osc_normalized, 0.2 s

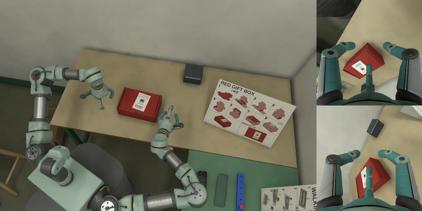R 597 -171 965, 90 28 -33, -31 -11 -95, 50, tips 0 -33 146, 28 16 147, -29 17 147. L 448 179 974, 0 0 -100, -8 100 0, 74, tips 0 45 147, 39 -23 147, -39 -23 146. Base. Camera 49 -450 2163, 40 26 -88, 56 -83 0

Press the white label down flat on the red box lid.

done
